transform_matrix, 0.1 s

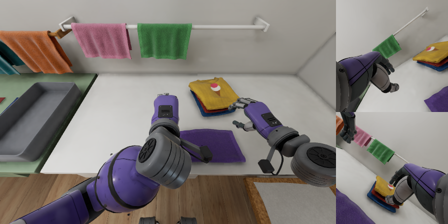R 430 -238 937, 59 14 -79, 76 20 61, 37, tips 15 21 124, 21 73 126, 4 73 126, -13 74 122. L 419 -6 966, 51 1 -86, -86 -1 -51, 38, tips 15 -20 124, 21 -73 126, 4 -73 126, -13 -74 122. Base. Head 0 52. Camera 167 0 1288, 62 0 -78, 0 -100 0
right matrix: -0.248 0.765 0.594 0.430 0.969 0.203 0.144 -0.238 -0.011 0.612 -0.791 0.937; gripper: 0.037; thumb: 0.015 0.021 0.124; index: 0.021 0.073 0.126; middle: 0.004 0.073 0.126; ring: -0.013 0.074 0.122
left matrix: 0.008 -0.862 0.507 0.419 -1.000 -0.006 0.006 -0.006 -0.002 -0.507 -0.862 0.966; gripper: 0.038; thumb: 0.015 -0.020 0.124; index: 0.021 -0.073 0.126; middle: 0.004 -0.073 0.126; ring: -0.013 -0.074 0.122
base: 0.000 0.000 0.000
head: 0.000 0.902

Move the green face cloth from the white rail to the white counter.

right matrix: -0.213 0.727 0.653 0.452 0.977 0.169 0.131 -0.219 -0.015 0.665 -0.746 0.956; gripper: 0.038; index: 0.021 0.073 0.125
left matrix: 0.007 -0.830 0.558 0.441 -1.000 -0.006 0.003 0.013 0.001 -0.558 -0.830 0.990; thumb: 0.015 -0.021 0.125; index: 0.022 -0.073 0.126
head: 0.000 0.903
